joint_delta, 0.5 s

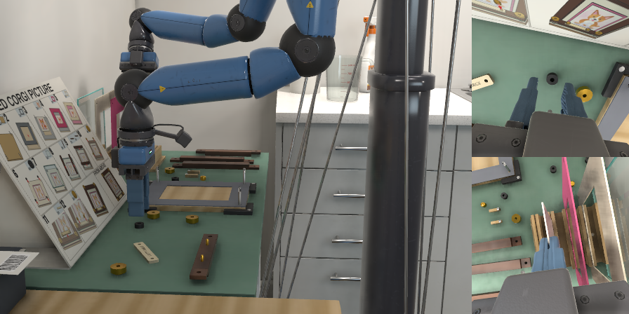R joints 25 18 78 28 -108 -108, 504 -301 179, -1 50 -87, 100 0 -1, 1. L joints -3 -6 88 0 -82 3, 391 200 43, 0 0 -100, 0 -100 0, 34. Torso joints 845. Base. Camera 123 1350 418, 7 -97 -23, -100 -7 0

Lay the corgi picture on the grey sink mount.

R445422648527460608499 L501499501500500499500 B500500500
